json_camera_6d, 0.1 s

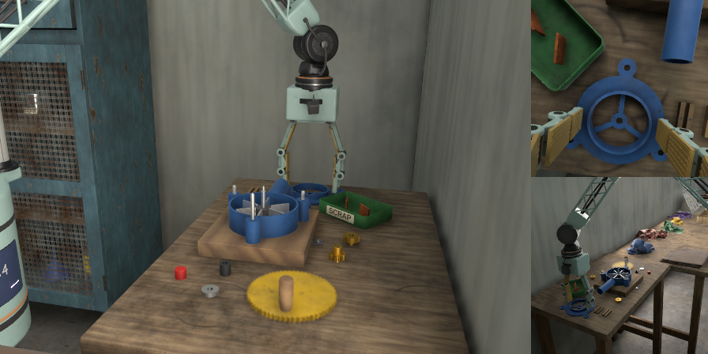R 114 13 1205, -1 95 30, -97 -7 22, 112. Base. Camera 407, 1 -95 -30
{"arm": {"position": [0.114, 0.013, 1.205], "rotation": [-0.232, 0.288, -0.929, -0.973, -0.074, 0.220], "gripper": 0.112}, "base": [0.000, 0.000, 0.000]}

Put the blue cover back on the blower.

{"arm": {"position": [0.114, 0.019, 1.207], "rotation": [-0.232, 0.288, -0.929, -0.973, -0.073, 0.220], "gripper": 0.112}, "base": [0.000, 0.000, 0.000]}
